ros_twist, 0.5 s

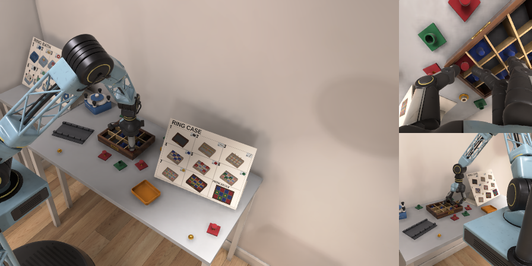R 647 -83 867, 5 4 -100, 69 72 6, 25, tips 0 -24 176, 30 99 175, 0 24 178, -30 99 175. Camera -209 -905 1987, 67 35 -65, 54 -83 11

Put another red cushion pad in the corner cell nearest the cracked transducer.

twist: {linear: {x: -0.001, y: 0.001, z: 0.058}, angular: {x: 0.01, y: 0.01, z: 0.00}}
gripper: {position: 0.025}
thumb: {thumb_x: 0.000, thumb_y: 0.000, thumb_z: 0.000}
index: {index_x: 0.000, index_y: 0.038, index_z: -0.027}
middle: {middle_x: 0.000, middle_y: -0.002, middle_z: 0.000}
ring: {ring_x: 0.000, ring_y: 0.039, ring_z: -0.028}
